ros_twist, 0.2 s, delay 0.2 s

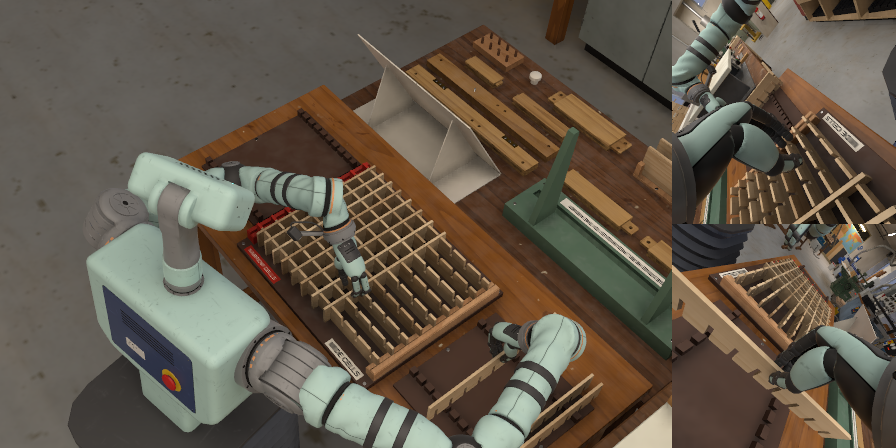R 419 -434 115, -1 -1 -100, 20 98 -1, 2, tips 12 31 104, 18 45 106, 3 46 105. L 329 -129 153, 0 -1 -100, 20 98 -1, 19, tips 13 -23 104, 17 -55 105, 3 -55 105. Base. Camera -418 -753 1585, 46 41 -78, 66 -75 0

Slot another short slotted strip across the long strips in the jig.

right_twist: {linear: {x: 0.045, y: 0.217, z: 0.002}, angular: {x: 0.00, y: 0.00, z: 0.00}}
right_gripper: {position: 0.000}
right_thumb: {thumb_x: 0.000, thumb_y: 0.000, thumb_z: 0.000}
right_index: {index_x: 0.000, index_y: 0.000, index_z: 0.000}
right_middle: {middle_x: 0.000, middle_y: 0.000, middle_z: 0.000}
left_twist: {linear: {x: 0.000, y: 0.000, z: 0.000}, angular: {x: 0.00, y: 0.00, z: 0.00}}
left_gripper: {position: 0.020}
left_thumb: {thumb_x: 0.000, thumb_y: 0.000, thumb_z: 0.000}
left_index: {index_x: 0.000, index_y: 0.000, index_z: 0.000}
left_middle: {middle_x: 0.000, middle_y: 0.000, middle_z: 0.000}
cmd_vel: {linear: {x: 0.000, y: 0.000}, angular: {z: 0.00}}
